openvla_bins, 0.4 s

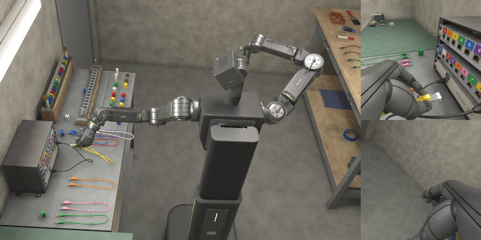R 364 -337 2105, -8 70 71, -2 -71 70, 81, tips 13 -10 103, 18 89 104, 3 90 105, -11 90 102, -24 88 86. L -515 122 1874, -71 51 48, -4 -71 70, 2, tips 13 -29 104, 13 -49 106, 6 -38 53, -9 -34 47, -18 -35 43. Base. Camera 1588, 8 -70 -71

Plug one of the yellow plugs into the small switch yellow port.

127 128 128 128 128 128 255 128 128 128 128 128 128 128 128 128 128 128 128 128 128 128 87 135 140 128 128 128 0 128 128 128 128 128 128 128 128 128 128 128 128 128 128 128 128 128 128
